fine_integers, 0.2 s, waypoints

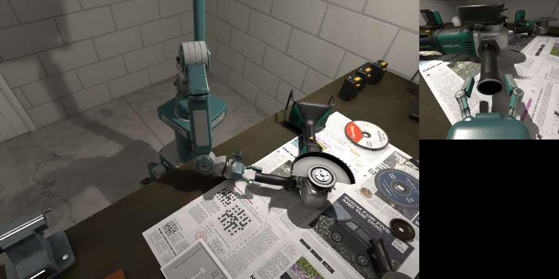R 562 -168 50, 84 51 -17, 52 -85 1, 53. Base. Camera 803 -683 816, -47 50 -73, 72 69 1
56202,-16792,4997,-20860,-5961,-17623,5266,0,0,0

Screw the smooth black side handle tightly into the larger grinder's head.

55654,-17169,5034,-19395,-5656,-19023,4866,1,10,0
